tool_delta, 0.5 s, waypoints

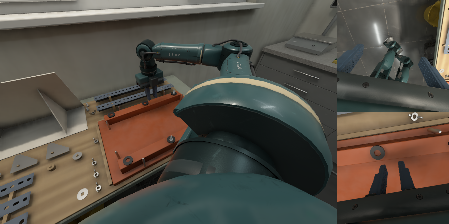R -78 370 506, 1 100 0, 82 -1 57, 23. L -399 193 -275, -1 100 1, -15 -1 99, 110. Base. Head -60 43. Camera 482, 0 68 73, 100 0 0

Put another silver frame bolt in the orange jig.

R661425536501501512500 L500500500 B500500500 E501500
